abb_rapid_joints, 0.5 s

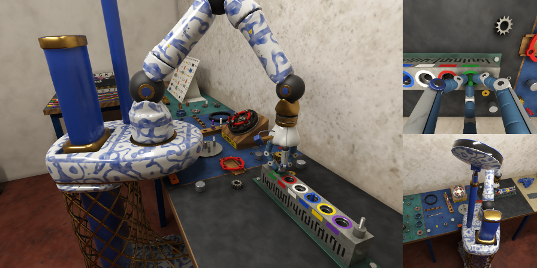R joints -7 37 -30 113 29 38 -120, 466 -123 97, -1 0 -100, 18 98 0, 11, tips 0 -13 146, 13 7 146, -11 7 147. Torso joints 578. Base. Camera 219 -753 509, 1 91 -41, 100 -2 -4
MoveAbsJ [-7.1,37.4,-29.6,112.8,29.0,37.7,-120.3], vmax, fine, tool0;
g_MoveTo 11.1;
Set_thumb [0.0,-12.9,146.1];
Set_index [12.7,7.1,146.3];
Set_middle [-11.5,6.5,146.7];
Set_torso [577.8];
Set_base [0.0,0.0,0.0];

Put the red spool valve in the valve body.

MoveAbsJ [-7.9,36.0,-30.5,112.6,27.8,39.2,-119.3], vmax, fine, tool0;
g_MoveTo 16.4;
Set_thumb [0.0,-16.4,146.5];
Set_index [13.7,8.1,146.3];
Set_middle [-13.7,8.0,146.0];
